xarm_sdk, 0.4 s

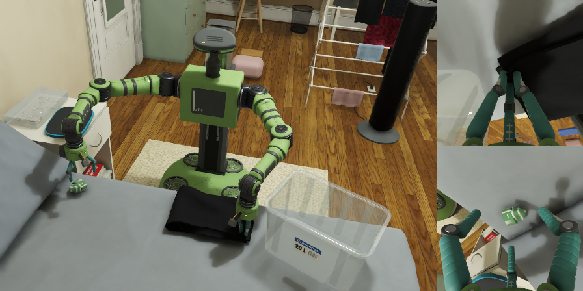R 525 -451 124, 0 0 -100, 98 -18 0, 102. L 608 258 49, 2 3 -100, 1 -100 -3, 14. Camera 1692 281 1222, -80 -11 -58, -18 98 6
right.set_servo_cartesian([525.0, -451.1, 123.6, 180.0, -0.1, 79.7])
right.set_gripper_position(850)
left.set_servo_cartesian([608.0, 257.8, 49.3, -178.3, -1.3, 0.3])
left.set_gripper_position(118)

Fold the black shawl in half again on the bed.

right.set_servo_cartesian([525.0, -451.3, 123.8, 179.9, -0.1, 79.7])
left.set_servo_cartesian([607.7, 258.0, 49.4, -178.0, -1.3, 0.2])
left.set_gripper_position(59)
